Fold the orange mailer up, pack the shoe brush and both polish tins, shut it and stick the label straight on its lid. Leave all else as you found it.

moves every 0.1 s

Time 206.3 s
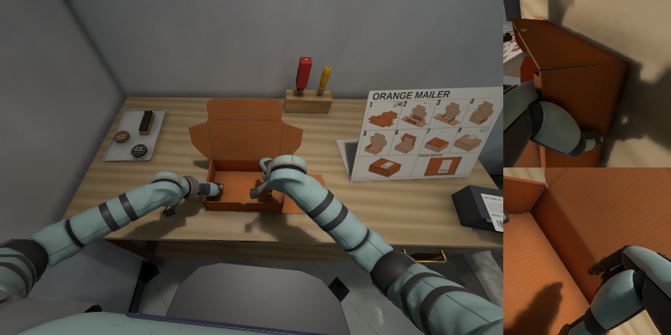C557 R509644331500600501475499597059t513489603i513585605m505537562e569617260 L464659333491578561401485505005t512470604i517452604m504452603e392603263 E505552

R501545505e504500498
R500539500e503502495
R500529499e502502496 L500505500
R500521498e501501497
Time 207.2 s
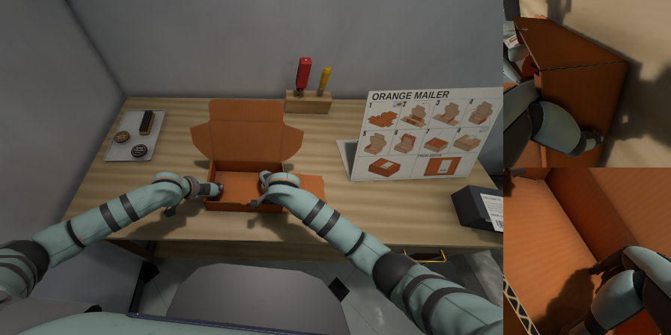C557 R509661332500600501475499597060t512489603i512587604m505537562e570617260 L464659333491578562401484505005t512470604i518452604m504452603e392603263 E505552

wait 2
Rt501501501i501506498
L499504500504501498500t502488496m500501500
L498501500503500496500
R500505499t501502501i501503499 L498499500503500494500
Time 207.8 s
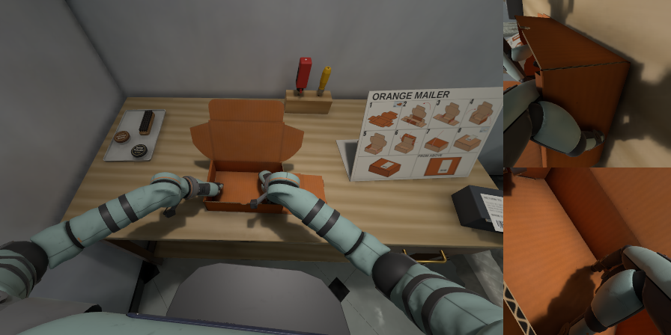C557 R509661332500600500475500597063t512488603i513591603m505537562e570617260 L464659333492578562401487503005t513470604i518452604m504452604e392603262 E505552

L498497500504500493500t501489497i500504499
Rt501503501i501501500 L498495499503501492500
Ri501500500 L498494499502501492500t499490497
Ri501499500 L499493499502501492500
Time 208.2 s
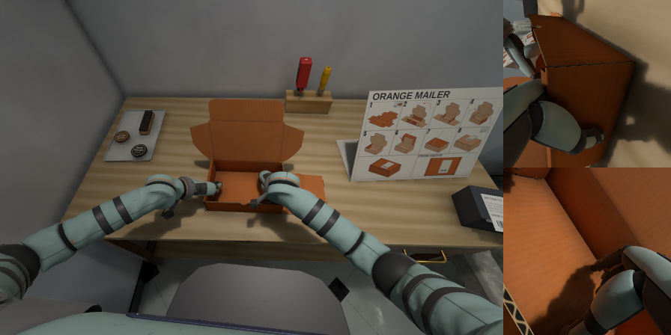C557 R509661332500600500475500597064t512488603i513592603m505537562e570617260 L464657333499578563400496502005t514469604i518451605m503450605e390602261 E505552

Rt502504501 L499492499502501492500i499506498m500504499
Ri501499501 L500493499501500493500i499507498
Rt502505502i501498502 L500495500501500496500
hold
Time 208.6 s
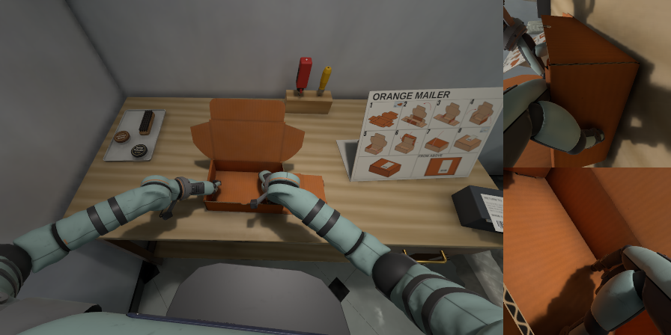C557 R509661332500600500475500597063t513488603i513591603m505537562e570617260 L464656333504577564400503502005t513468604i517451605m503450605e388600260 E505552

Rt502506502i501497502
hold
Ri500497501 L500498499t498492497m500505497
Ri500496502 L500503499
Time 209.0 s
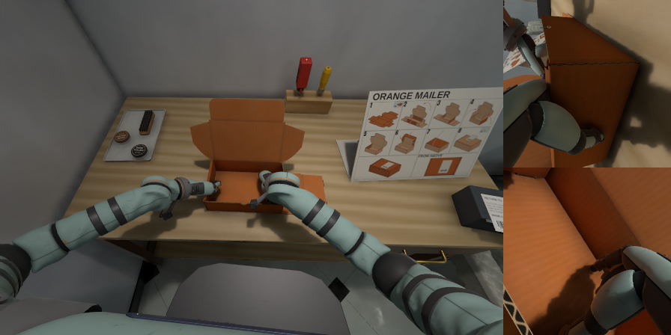C557 R509661332500600500475500597063t513488603i513591603m505537562e570617259 L464656333504577564400504502005t513468604i517451605m503450605e388600260 E505552

Rt501506502 L499506500t498493498i500506498
Rt501507502i500495502 L499506500
L499508500i500505498
L499510500
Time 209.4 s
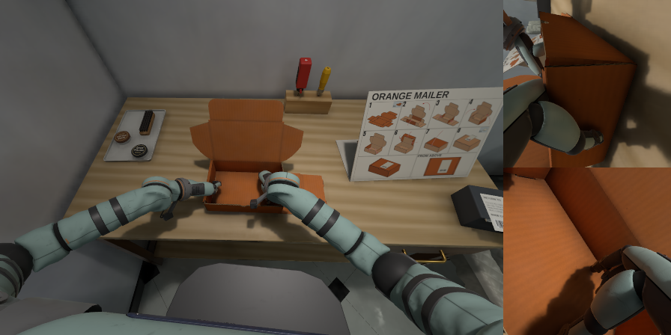C557 R508661332500600500475500597061t513489603i513590603m505537562e570617260 L463658333504577563400504502005t511469604i518452605m503451604e388600262 E505552

L499511500t502491497i500504498m501502499
Ri500495502
hold
hold
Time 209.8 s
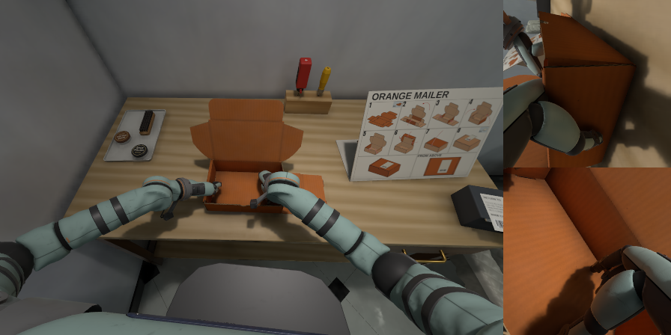C557 R508661332500600500475500597061t513489603i513590603m505537562e570617261 L463658333504578562400504501005t510469604i518452604m504451604e388600262 E505552

L499511501
Rt502506501
Ri501494502 L499511500
R500506500
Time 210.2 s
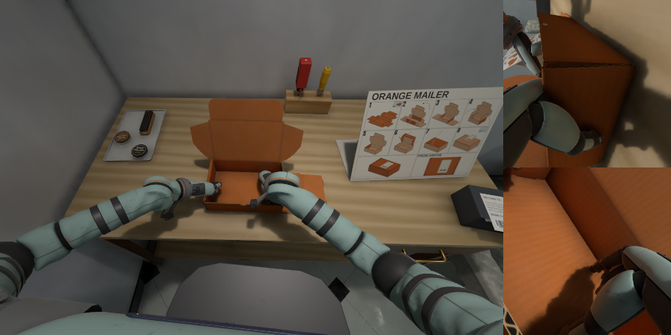C557 R509661332500600500475500597061t513490603i513590604m505537562e570617261 L464658333504578562400504501005t510469604i518452604m504451604e388600262 E505552

Rt501505500i500494502
hold
R500506500i500493502
Rt502505501
hold
